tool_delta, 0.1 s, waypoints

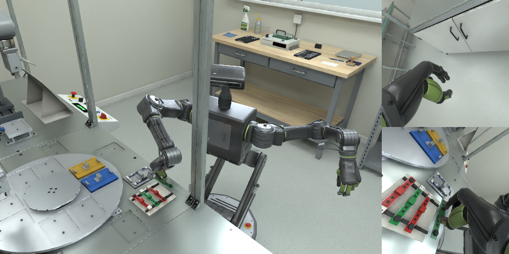R -115 889 1031, 17 97 17, -71 0 70, 5, tips 15 29 125, 17 55 126, 6 44 66, -10 40 59, -21 40 53. L 642 874 964, 11 97 21, 6 -21 97, 25, tips 15 -27 124, 24 -67 125, 7 -67 126, -10 -40 66, -21 -39 59. Base. Camera 939, 1 52 86, 100 -2 0

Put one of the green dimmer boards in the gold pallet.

R534585482492502462495t503514496i501487495m500501497r499502497l500501499 L500500500500500500501t500500499i500499499r500500500l500500500 B500500500
